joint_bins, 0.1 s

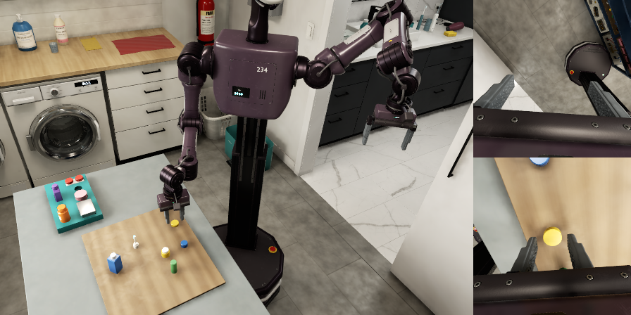R joints -9 5 -12 103 44 -94 117, 386 -222 43, 0 0 -100, 52 -85 0, 44. L joints 22 135 -16 120 -77 41 109, 308 451 451, 0 0 -100, 0 -100 0, 110. Torso joints 912. Base. Camera 1331 112 1085, -79 -10 -60, -16 99 5

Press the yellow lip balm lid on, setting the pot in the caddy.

128 124 131 124 127 132 126 102 128 128 128 128 128 128 128 255 128 128 128 128
